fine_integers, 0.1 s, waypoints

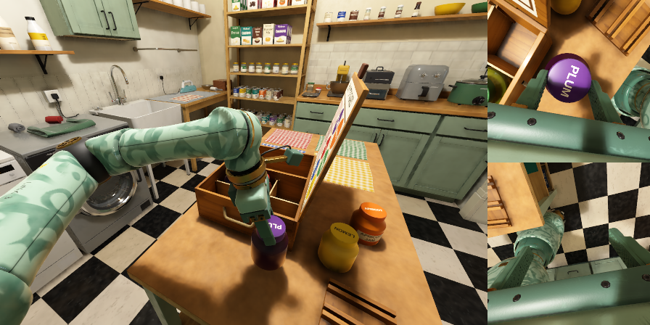R 349 -342 236, -5 0 -100, 0 -100 0, 110. L 460 104 146, 11 -31 -94, -94 -34 0, 59. Base. Head 25 30. Camera 196 38 449, 79 37 -50, 42 -91 0
34939,-34221,23627,31391,-15,-800,11000,45984,10398,14617,23847,-16800,4104,5890,0,0,0,4350,5222

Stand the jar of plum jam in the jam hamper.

34856,-34216,23611,31396,-15,-796,11000,46251,10398,20919,23868,-16831,4304,4870,-8,-31,7,4278,5229
